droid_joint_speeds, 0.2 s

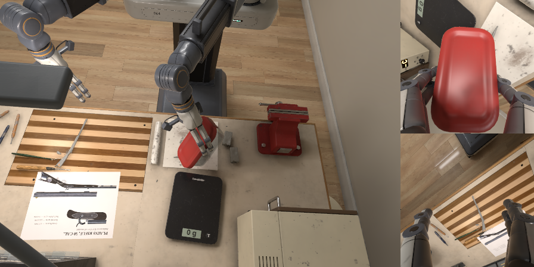R joints 30 95 83 1 -95 -88, 486 -418 179, 0 1 -100, 53 85 1, 126, tips 0 -75 146, 12 74 147, -12 74 147. L joints -24 88 151 -26 -83 56, 633 21 147, 26 35 -90, -82 -42 -40, 90, tips 0 54 146, 12 -56 147, -12 -51 147. Torso joints 654. Camera 948 -17 851, -43 5 -90, -4 100 7

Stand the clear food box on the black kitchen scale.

[0.00, 0.00, 0.000, 0.00, 0.00, 0.00, 0.00, 0.000, 0.000, 0.000, 0.000, 0.000, 0.000, 0.000, 0.000, 0.000, 0.22, -0.02, -0.003, 0.23, 0.48, 0.59, 0.40, 0.000, 0.000, 0.000, 0.000, 0.000, 0.000, 0.000, 0.000, 0.000, 0.000]
